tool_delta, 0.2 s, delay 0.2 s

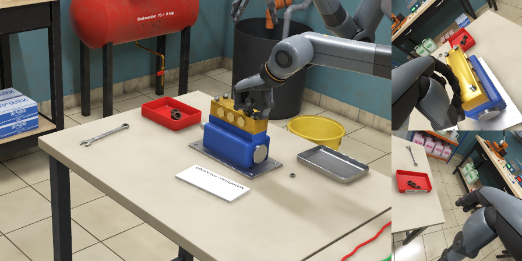R 208 525 1915, 0 100 0, -100 0 3, 96, tips 17 -13 122, 29 106 123, 6 107 125, -18 107 121. L 173 647 1463, 1 100 0, 74 -1 -67, 1, tips 18 -33 107, 25 -57 109, 6 -44 70, -13 -41 62. Base. Camera 787, 2 43 90, 100 -5 0

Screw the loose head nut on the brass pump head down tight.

R500501500 L500497501500500593499t501498499i500503499m500500500r500500500 B500500500
